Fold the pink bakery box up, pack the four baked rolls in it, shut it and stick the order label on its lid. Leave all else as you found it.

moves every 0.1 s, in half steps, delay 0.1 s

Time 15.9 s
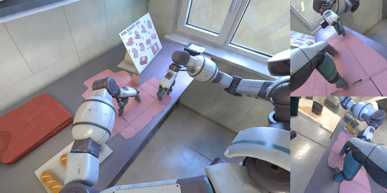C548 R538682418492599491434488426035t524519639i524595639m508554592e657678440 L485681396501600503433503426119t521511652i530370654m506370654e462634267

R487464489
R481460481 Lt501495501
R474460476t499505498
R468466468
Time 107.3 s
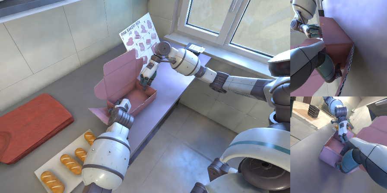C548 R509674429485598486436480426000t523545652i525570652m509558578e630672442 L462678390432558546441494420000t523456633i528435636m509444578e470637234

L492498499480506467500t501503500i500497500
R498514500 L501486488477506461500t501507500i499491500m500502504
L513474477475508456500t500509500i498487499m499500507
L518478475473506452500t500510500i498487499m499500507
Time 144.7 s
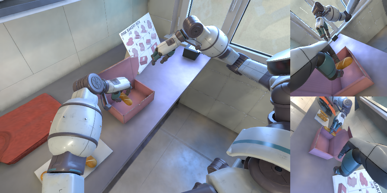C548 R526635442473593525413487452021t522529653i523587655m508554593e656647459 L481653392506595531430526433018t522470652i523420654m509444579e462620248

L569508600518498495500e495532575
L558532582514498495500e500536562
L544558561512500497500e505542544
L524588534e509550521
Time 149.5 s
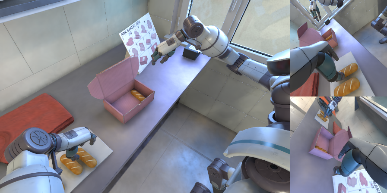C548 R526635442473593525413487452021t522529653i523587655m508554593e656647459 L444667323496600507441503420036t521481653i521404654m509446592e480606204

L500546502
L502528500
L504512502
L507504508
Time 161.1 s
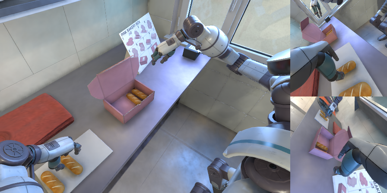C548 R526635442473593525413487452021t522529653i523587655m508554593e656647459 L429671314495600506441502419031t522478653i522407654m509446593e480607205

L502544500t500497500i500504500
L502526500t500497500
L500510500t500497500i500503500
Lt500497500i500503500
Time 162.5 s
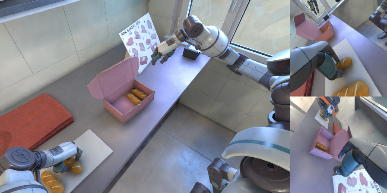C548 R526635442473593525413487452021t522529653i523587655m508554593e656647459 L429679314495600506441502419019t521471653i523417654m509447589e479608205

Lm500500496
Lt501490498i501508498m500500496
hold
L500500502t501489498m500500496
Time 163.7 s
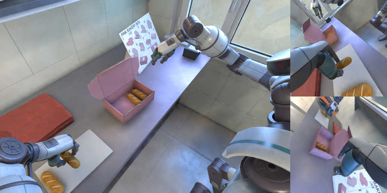C548 R526635442473593525413487452021t522529653i523587655m508554593e656647459 L430662315495600507441502419016t521468653i523418654m509445579e480607205

L545452573502502504500
L561478600502504504500
L569494610504504504500
L572502611504504504500
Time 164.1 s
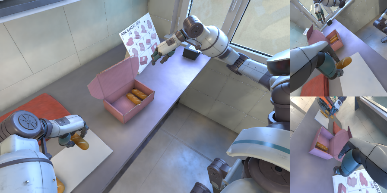C548 R526635442473593525413487452021t522529653i523587655m508554593e656647459 L440653331492599508440501420016t521468653i523418654m509445579e476606210

L572500611504504506500
L572500613504504506500e466516566
L572500613506504504500
L570498614506504504500
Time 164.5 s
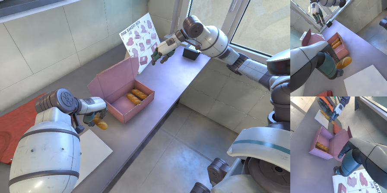C548 R526635442473593525413487452021t522529653i523587655m508554593e656647459 L455653356489599510437501422016t521468653i523418654m509445579e469611223

L572500611504504506500
L572500611504504506500e472520592
L571502609506504506500e476514596
L567508604506504504500e480512598
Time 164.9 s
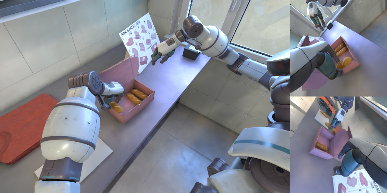C548 R526635442473593525413487452021t522529653i523587655m508554593e656647459 L470653380486598513435501424016t521468653i523418654m509445579e462615242

L560522594504504504500
L543558567
L524588536502502502500
L511598513e506538504
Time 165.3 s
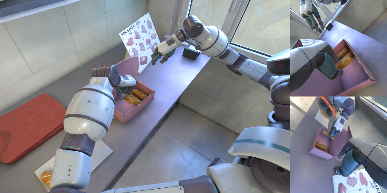C548 R526635443473593525413487452021t522529653i523587655m508554593e656647459 L481662397484598515433500425016t521468653i523418654m509445579e459620261

L504588504e506530496
L502568502e506524496
L506550506e504520502
L515526517
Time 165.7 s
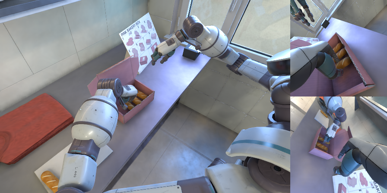C548 R526635442473593525413487452021t522529653i523587655m508554593e656647458 L482678399484597516433501426016t521468653i523418654m509445579e461627262

L522512523
L517502517
hold
L500502500
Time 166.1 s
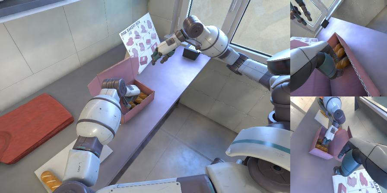C548 R526635442473593525413487452021t522529653i523587655m508554593e656647458 L486681402483597516433501426016t521468653i523418654m509445579e461629266

hold
Lt502494499i501506499
L500500500t500498500i500502500
L500498500t500501500i500499500
L498496500
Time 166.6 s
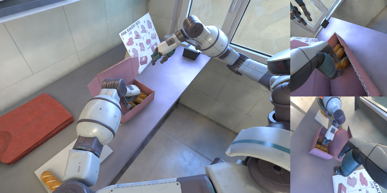C548 R526635442473593525413487452021t522529653i523587655m508554593e656647458 L486680402484597516433501426017t521468653i523418654m509445579e461629266

L498494500t500501500i500499500
L500492500i500499500
L500488500t500503500i499497500
L500472500t500506500i499493500m500501504
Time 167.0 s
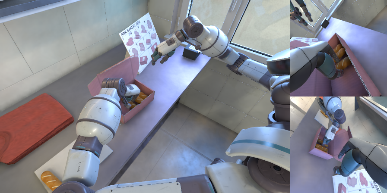C548 R526635442473593525413487452021t522529653i523587655m508554593e656647458 L486679402484597516433501426019t521470653i523416654m509445579e461628266

L498454500t500510500i499489500m500501508
L498432498i499491500m500502509e494472500
L494418494i499494500m499500508e492462499
L483412481t501503500m499499506e493458486
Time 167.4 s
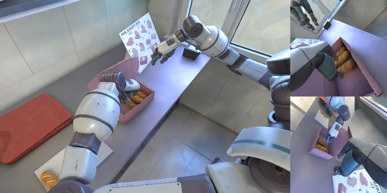C548 R526635442473593525413487452021t522529653i523587655m508554593e656647458 L485668402483597516433501426033t521479653i522405654m509447587e460625266

L472422468500500500500
L465450456m500500502
L462482446498498498500
L451498427498498496500m500500501
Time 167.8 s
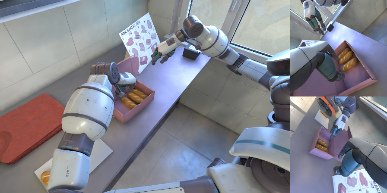C548 R526635442473593525413487452021t522529653i523587655m508554593e656647459 L479654394483597516433501426036t522481653i521404654m508446592e459618260

L438498408498498496500e516484413
L431496396496498496500e521482400
L431494394496496496500e524480408
L433498394496496494500e528482410
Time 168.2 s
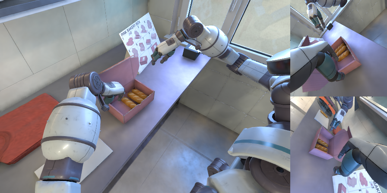C548 R526635442473593525413487452021t522529653i523587655m508554593e656647459 L466653375485598514435501424036t522481653i521404654m508446593e463615242

L433498396e529480420
L431496396496498496500e531478422
L431496396496496496500
L431496396496496496500
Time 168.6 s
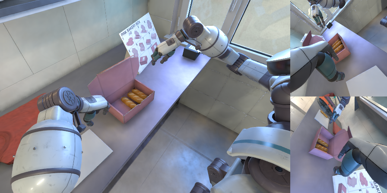C548 R526635442473593525413487452021t522529653i523587655m508554593e656647458 L452653352488599512436502423036t522481653i521404654m508446593e469611224

L433498394496498496500
L433498396496498494500
L431496396496496496500
L431496396496496496500
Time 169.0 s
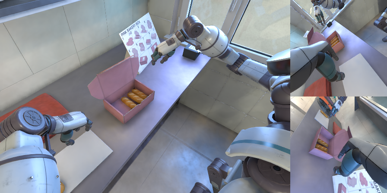C548 R526635442473593525413487452021t522529653i523587655m508554593e656647459 L438652330491599510438503422036t522481653i521404654m508446593e476607211

L433496396496498496500
L431498396496498496500
L433500400494496496500
L444522416
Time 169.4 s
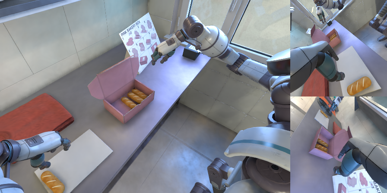C548 R526635442473593525413487452021t522529653i523587655m508554593e656647459 L423651307494599509440503420036t522481653i521404654m508446593e481604203

L458542437496498498500
L478558465
L493558488
L500538500
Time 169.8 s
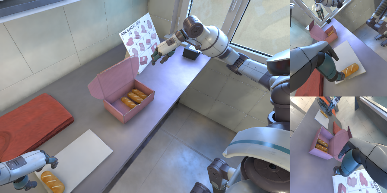C548 R526635442473593525413487452021t522529653i523587655m508554593e656647459 L416660296495600507441503420036t522481653i521404654m508446593e482604201

L500512502
hold
hold
hold
L500528500t499498500i500502500
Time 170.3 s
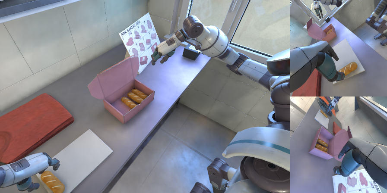C548 R526635442473593525413487452021t522529653i523587655m508554593e656647459 L416663296495600506441502419036t522481653i521404654m508446593e482604201

L500556500t500495500i501505500
L500570500t500495500
L500562500t500496500i500504500
L502544500t500496500i500504500
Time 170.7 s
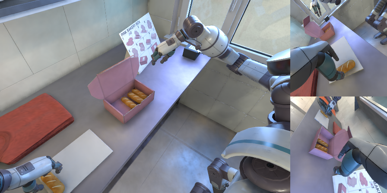C548 R526635442473593525413487452021t522529653i523587655m508554593e656647459 L416672296495600506441502419031t522477653i522407654m508446593e482606202

L502524500i500504500
L502510500t500497500i501504500
Lt500496500i501504500
Li500504500
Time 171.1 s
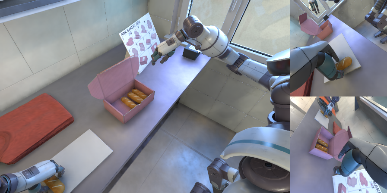C548 R526635442473593525413487452021t522529653i523587655m508554593e656647459 L416679296495600506441502419025t522474653i522411654m508446593e481607202

Lt500501500i500504500
L500500500t499500500i500499500
Lt500496499i500502499m500500499
Lt500492499i500505499m500500496
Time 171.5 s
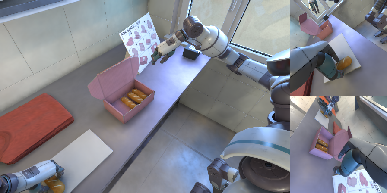C548 R526635442473593525413487452021t522529653i523587655m508554593e656647459 L416679296495600506441502419023t522473653i523414655m508446593e482607202

Lt501490498i501509498
Li501508499m500500496
Lt501491499m500500496
Lm500500496
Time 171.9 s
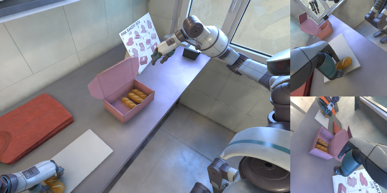C548 R526635442473593525413487452021t522529653i523587655m508554593e656647459 L416679296495600506441502419020t521471653i523416654m508446589e482607202

Lt501491499i501507499m500500496
Lt500490498i501508498m500500496
hold
Li501509498m500500496
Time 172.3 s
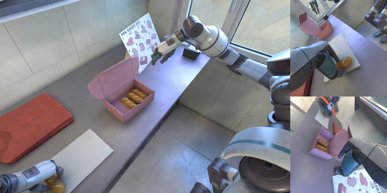C548 R526635442473593525413487452021t522529653i523587655m508554593e656647459 L416679296495600506441502419018t522469653i523417654m508445583e482607202

L500496500
L500492500
L500486500m500499498
L500480500
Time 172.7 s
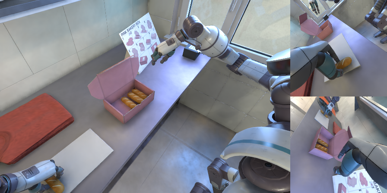C548 R526635442473593525413487452021t522529653i523587655m508554593e656647459 L416678296495600506441502419017t521468653i523418654m508445580e482607202

L498464500
L498446500
L500420504
L507402510
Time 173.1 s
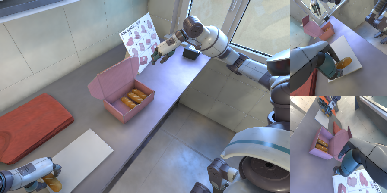C548 R526635442473593525413487452021t522529653i523587655m508554593e656647459 L416671296495600506441502419017t521468653i523418654m508444578e482606202

L520414533498500502500
L538444562496502504500
L554474589497502508500
L563492604497502510500
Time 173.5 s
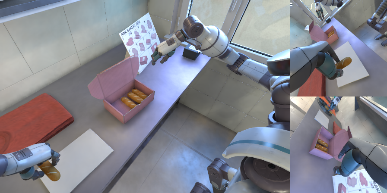C548 R526635442473593525413487452021t522529653i523587655m508554593e656647459 L420654302493600505440500420016t521468653i523418654m508444578e481604203

L569500610497502510500
L571502609497502510500e473518542
L571500609497502508500e469518550
L569500610497502510500e464524565
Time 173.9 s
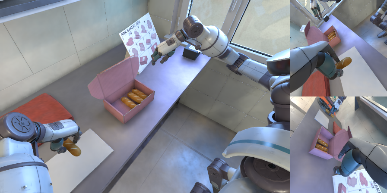C548 R526635442473593525413487452021t522529653i523587655m508554593e656647459 L434653325485599502440492420016t521468653i523418654m508444578e476608210

L569502610497502510500t502491499e463524573
L569500610497502510500
L569500610497502510500
L569502610497502510500
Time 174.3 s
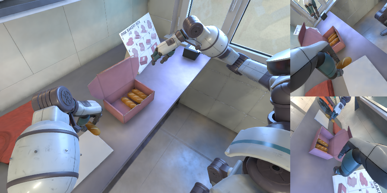C548 R526635442473593525413487452021t522529653i523587655m508554593e656647459 L448653348478597498440485422016t521467653i523418654m508444578e468613225

L569502610497502510500e469522600
L571500609497502510500e471514608
L569502608497502510500e476512616
L567506606497502510500e482514617
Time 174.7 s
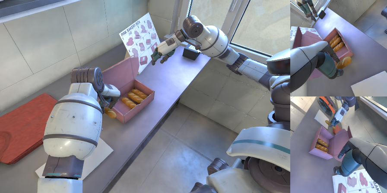C548 R526635442473593525413487452021t522529653i523587655m508554593e656647459 L463653371470595495440478423016t522467653i523418654m508444578e461618248

L556526586499502508500
L542554563500500506500
L524582534500500502500
L511598513
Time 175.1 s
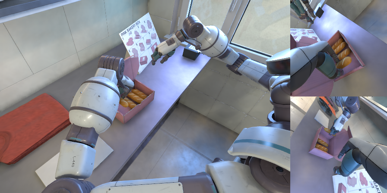C548 R526635443473593525413487452021t522529653i523587655m508554593e656647459 L475659390465593493441472424016t522467653i523418654m508444578e459622269

L504592502e507534489
L502572498
L500538498
L500514498
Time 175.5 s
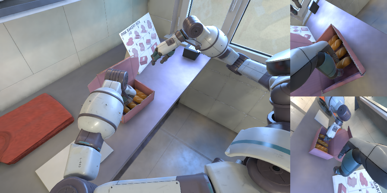C548 R526635442473593525413487452021t522529653i523587655m508554593e655647459 L476677392465593493441472424016t522467653i523418654m508444578e461630269

hold
hold
L500502500t501493498i501505499
L502500502t500497499i500502499
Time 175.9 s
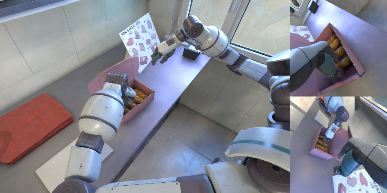C548 R526635442473593525413487452021t522529653i523587655m508554593e656647459 L476679392465593494441473424016t522468653i523419654m508444578e461631268

L504498504t500501500i500499500
L504496504
L502492504
L500486502t500501500i500499500
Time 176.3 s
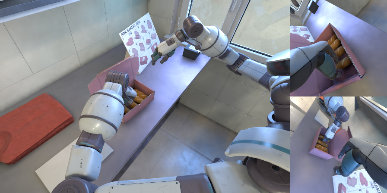C548 R526635442473593525413487452021t522529653i523587655m508554593e656647459 L477679393465593493441472424019t521469653i523417654m508444578e461631269

L500470500t500502500i499498500
L500454500t500507500i499494500m500501503
L498432498t500508500i499492500m500501507
L491418493t500505500m500500507e492460501
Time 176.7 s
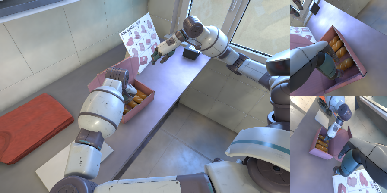C548 R526635442473593525413487452021t522529653i523587655m508554593e656647459 L477673393465593494441472424022t521472653i522414654m508445579e460629270

L478412477m500500508
L468420464i500498501m500500507
L474452472m500500506
Lm500500503
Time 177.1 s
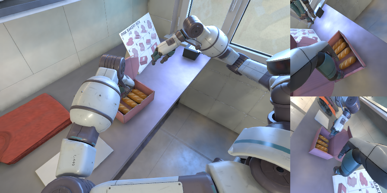C548 R526635442473593525413487452021t522529653i523587655m508554593e656647459 L473655389465593494441472424030t521477653i522408654m508446589e459621267

Lm500500502
hold
R498502502500496500500t500501500i500499500 L498500498502500500500t500497500i500504500
R488508507506480506500t500505500i500496500 L493496486512498497500t500494500i500507500
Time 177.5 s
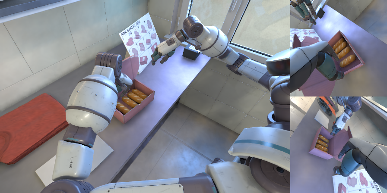C548 R526636442473593525413487452021t522529653i523587655m508554593e656647459 L472653388465593493441472424031t521477653i522407655m508446592e459620266

R477516516513462513500 L486494471526498492500t500491500i501507500
R471522520515452517500t500501500i500499500 L479490453543496485500t500495500i501508500
R469522522515450517500t500507499i501493499m500500499 L472488440555496480500t500496500
R469522520513450517500t499500500i500499500m500500501 L466486436559500480500t500500499i500503499
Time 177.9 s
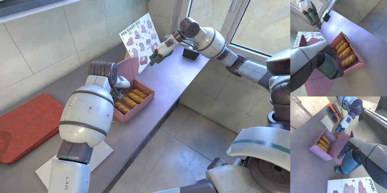C548 R521638445460589523428485432016t522533653i523584655m508554593e655650457 L470652383470595509442489420019t521469653i523414655m509446592e461621250

R469522522515450517500t500503499i500496499m501500500 L464488444555504484500t501493498i501508498m500500499e553478356
R468524524515452517500t501512497i502488497m500500497 L458494465546516493500t500499500i500501500m500500501
R468524526515452517500t500501500i500499500m500501500 L451498483536528504500i500501500
R468526526515450515500t501506499i501495499m500500498 L442504502525540514500t500493499i501507498m500500498
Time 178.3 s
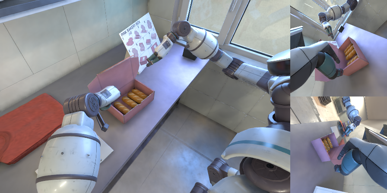C548 R514642449442580514460487409008t522538652i524578653m509554592e649654455 L463649373481587545439525425012t522465652i524421654m509446592e471619221

R466524526517450515500t499492502i498508502m500500502 L437504514518550525500t500499500i500498500m500499500
R466522524517452517500 L437504524514556529500m500500501
R469522522515456515500 L438504526510556531500m500500501
R481514513509472509500 L440504526510556531500e472530598
